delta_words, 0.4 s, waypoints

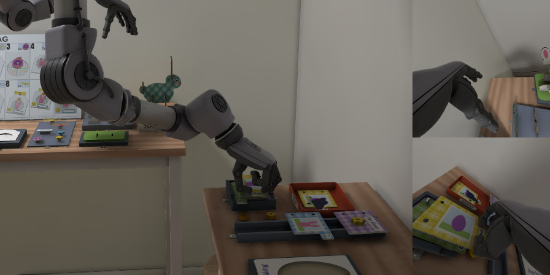R 115 558 1314, 2 100 -6, 100 -3 -7, 10, tips 16 28 108, 22 61 110, 5 44 69, -12 41 61, -27 39 55. L -286 327 2130, 0 100 0, -73 0 -68, 96, tips 15 12 123, 26 -105 124, 5 -106 125, -16 -106 122, -40 -102 103. Base. Camera 609, 0 31 95, 100 0 0

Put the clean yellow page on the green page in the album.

R left 1 away 9 tipnear 1 tipright 1 close 3t500502499i500497498m500500501r500500500l500500500 L right 0 B500500500
